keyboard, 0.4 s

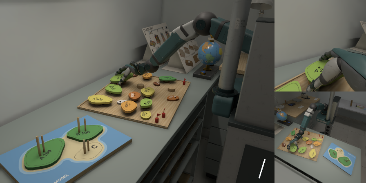R -94 491 1292, -71 70 -1, -20 -19 96, 92, tips 15 -7 125, 21 93 126, 3 108 125. Base. Camera 541, 1 40 91, 100 -3 0

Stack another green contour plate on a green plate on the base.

> a25 r34 s67 q5 x14 middle 0 2 0
